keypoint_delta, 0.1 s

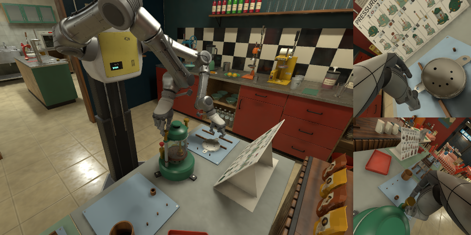R -51 416 627, 1 100 0, -46 1 -89, 11, tips 16 33 134, 17 71 135, 7 49 68, -11 47 60. L 266 638 912, 6 99 8, -75 -1 66, 21, tips 15 -25 122, 17 -77 124, 7 -47 81, -11 -43 72. Base. Camera 700, 0 48 88, 100 0 0

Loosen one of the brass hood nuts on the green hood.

R500500501505500500493500497t500499500i500501500m500499501r500500500 L497518500500501503507500497t500500500i500500500m500500501r500500500 B500500500
